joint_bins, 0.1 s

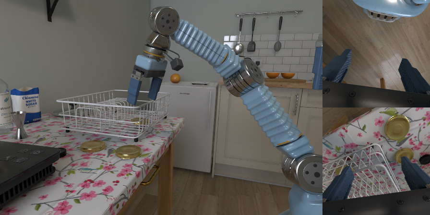R joints 39 20 53 54 -54 103 51, 499 -471 155, 15 -27 -95, 86 52 -1, 94. L joints -64 23 -8 58 -9 115 53, 309 -44 223, 0 0 -100, 0 100 0, 94. Torso joints 255. Camera 733 95 242, -46 -87 -19, -89 46 2

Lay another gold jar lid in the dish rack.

123 134 126 132 127 124 140 254 128 128 128 128 128 128 128 255 128
